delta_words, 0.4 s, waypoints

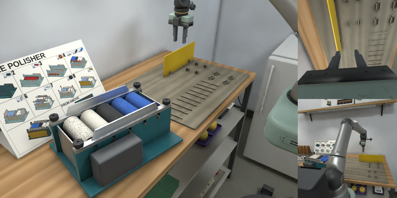R 151 387 1203, 0 100 0, 78 0 -63, 40. Base. Camera 1408, 0 52 86, 100 0 0

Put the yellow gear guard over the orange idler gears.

R right 17 down 16 away 89 ccw 1 B500500500
